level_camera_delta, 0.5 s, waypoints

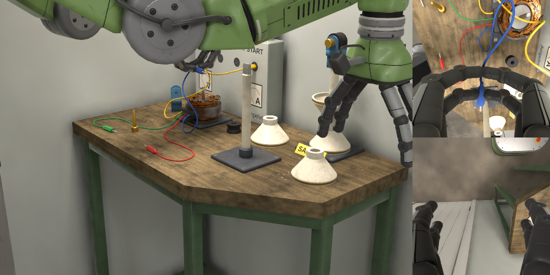R 234 277 741, 0 100 0, -60 0 80, 126, tips 18 -74 147, 18 74 147, -18 74 147, -18 -74 147. L -35 289 1244, 0 100 0, 86 0 52, 0, tips 18 7 131, 18 -5 131, -18 -10 129, -18 11 130. Base. Camera 451, 0 34 94, 100 1 0

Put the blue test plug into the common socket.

R500500500500500500500 L472476530500418500501t501479482i500531471m500529476r500470476 B500500500
